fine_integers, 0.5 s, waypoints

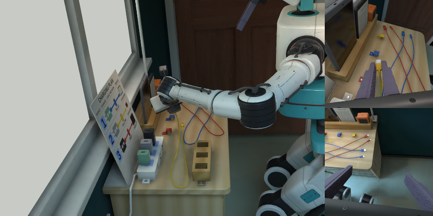R 327 -250 278, 46 23 -85, 19 -97 -17, 128. L 488 222 102, 27 -72 -64, -82 -52 25, 15. Camera 34 1361 709, 36 -82 -44, -93 -35 -10
32662,-25006,27752,-28323,-2055,-7347,12800,48760,22220,10181,21705,-10327,8091,1456

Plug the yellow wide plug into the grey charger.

32661,-24995,27751,-28323,-2054,-7346,12800,46243,26070,14973,23338,-3153,4594,11
